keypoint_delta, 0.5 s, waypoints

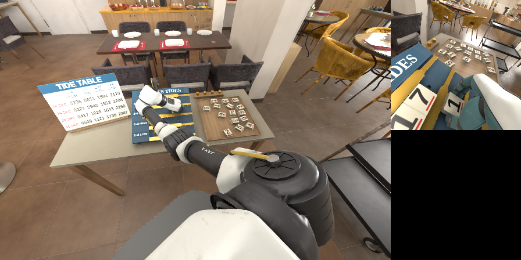R -115 566 613, -5 94 35, 99 0 14, 34, tips 15 22 124, 24 71 125, 6 72 125, -10 42 56, -22 42 51. Base. Head -40 50. Camera 674, 1 78 62, 100 -2 0

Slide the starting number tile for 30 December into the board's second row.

R502496499496499499505499500t500498500i500502500m500502500r500500500l501500501 B500500500 E501500
